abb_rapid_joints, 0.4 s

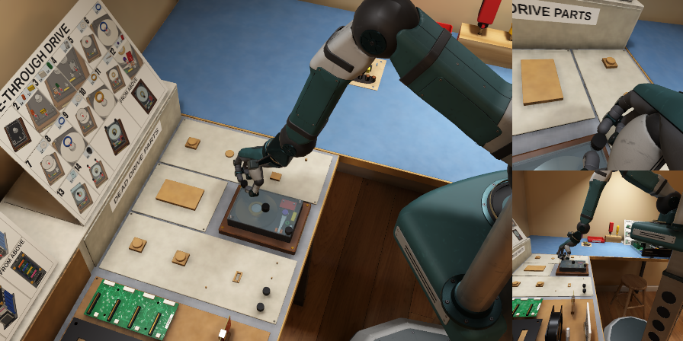R joints -41 55 109 -17 40, 446 380 41, -23 32 -92, 97 16 -18, 15, tips 17 26 106, 17 68 108, 7 44 72. Torso joints 740. Base. Camera -340 606 1145, 59 -19 -79, -31 -95 0
MoveAbsJ [-41.0,55.5,109.4,-17.3,40.4], vmax, fine, tool0;
g_MoveTo 14.7;
Set_thumb [17.2,26.1,106.4];
Set_index [17.1,67.7,107.7];
Set_middle [6.6,43.8,72.1];
Set_torso [740.4];
Set_base [0.0,0.0,0.0];

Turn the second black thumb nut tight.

MoveAbsJ [-41.9,55.2,103.4,-5.2,7.8], vmax, fine, tool0;
g_MoveTo 13.0;
Set_thumb [17.2,26.9,106.3];
Set_index [16.8,67.4,107.7];
Set_middle [6.6,43.4,74.3];
